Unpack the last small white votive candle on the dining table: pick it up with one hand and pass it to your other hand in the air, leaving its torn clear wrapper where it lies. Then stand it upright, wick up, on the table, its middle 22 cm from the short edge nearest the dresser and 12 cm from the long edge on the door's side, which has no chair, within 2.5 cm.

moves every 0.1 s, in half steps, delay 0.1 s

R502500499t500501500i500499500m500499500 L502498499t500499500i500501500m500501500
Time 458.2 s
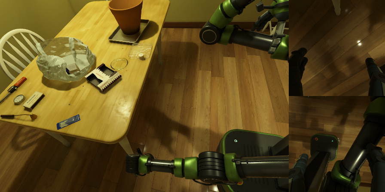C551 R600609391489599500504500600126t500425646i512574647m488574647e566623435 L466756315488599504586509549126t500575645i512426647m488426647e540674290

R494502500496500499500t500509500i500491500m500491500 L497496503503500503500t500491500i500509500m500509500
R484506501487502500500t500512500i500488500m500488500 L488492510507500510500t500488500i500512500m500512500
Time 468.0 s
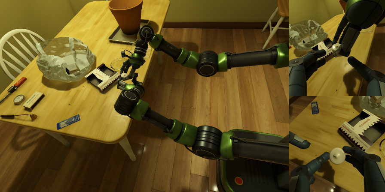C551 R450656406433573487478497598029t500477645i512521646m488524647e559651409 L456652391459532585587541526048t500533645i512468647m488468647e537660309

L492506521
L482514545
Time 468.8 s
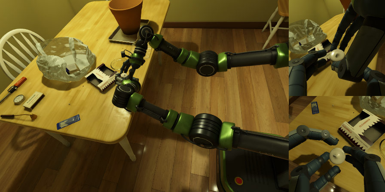C551 R450656406433573487478497598029t500477645i512521646m488524647e559651409 L450657404459532586587542526045t500532645i512469646m488469646e535647315

L502500501
Lt500496500i500504500m500504500
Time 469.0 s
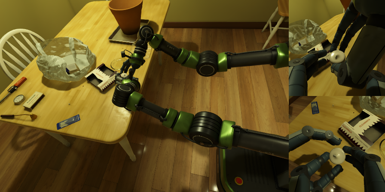C551 R450656406433573487478497598029t500477645i512521646m488524647e559651409 L449657404459532585587542526044t500531645i512470647m488470647e535645316

Lt500489500i500513499m500513499
Lt500489500
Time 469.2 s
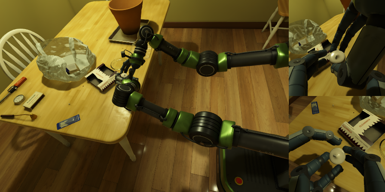C551 R450656406433573487478497598029t500477645i512521646m488524647e559651409 L449657405459532585587542526040t500529645i512472647m488472647e535645316

Lt500499499i500502499m500502499
Lt500496498i500502499m500501499
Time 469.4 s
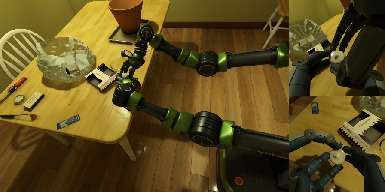C551 R450656406433573487478497598029t500477645i512521646m488524647e559651409 L450657405459532585587542526031t500526646i512477647m488478647e535645316

Lt500490496i500505498m500505498
Lt500489497i500507498m500507498
R504498499 Lt500488497i500509498m500509498
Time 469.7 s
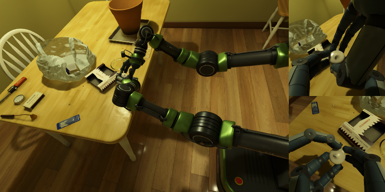C551 R450656406433573487478497598029t500477645i512521646m488524647e559651409 L450657405459532585587542526030t500524644i512478646m488478646e535645316

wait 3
Rt500505499i500496499m500495499
Rt500501500i500499500m500499500
Rt500499500i500502500m500502500
Rt500497500i500503500m500503500
Rt500496500i500504500m500504500
